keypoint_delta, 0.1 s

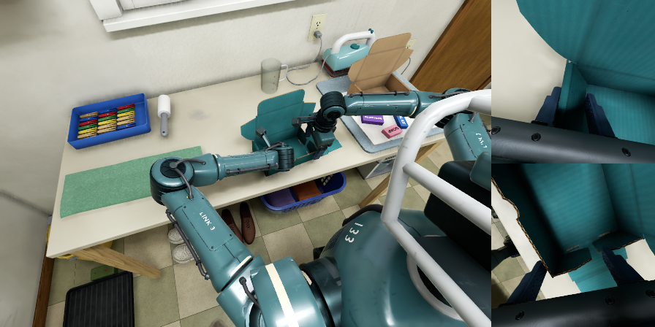R 224 647 491, -3 99 10, -21 -10 97, 85. L 42 668 477, -24 74 63, 94 0 35, 37. Base. Camera 705, -2 84 54, 100 2 0

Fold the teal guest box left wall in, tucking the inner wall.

R500500501502499493500500502 L499501501496500498505500501 B500500500
